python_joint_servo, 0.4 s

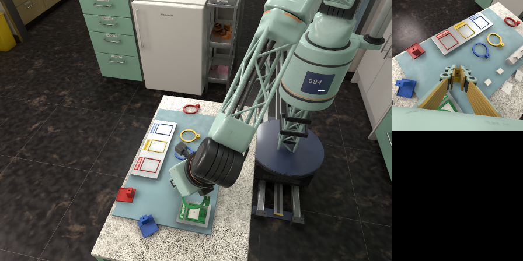R joints 22 63 69 148 -65 -50, 816 -498 44, -36 -37 -86, -72 69 0, 13. Torso joints 190. Base. Camera 1276 -342 788, -67 -15 -73, -21 98 0
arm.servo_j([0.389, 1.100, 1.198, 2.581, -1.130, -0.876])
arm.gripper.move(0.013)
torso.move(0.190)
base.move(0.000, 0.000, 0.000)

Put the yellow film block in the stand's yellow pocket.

arm.servo_j([0.382, 1.068, 1.251, 2.528, -1.092, -0.903])
arm.gripper.move(0.000)
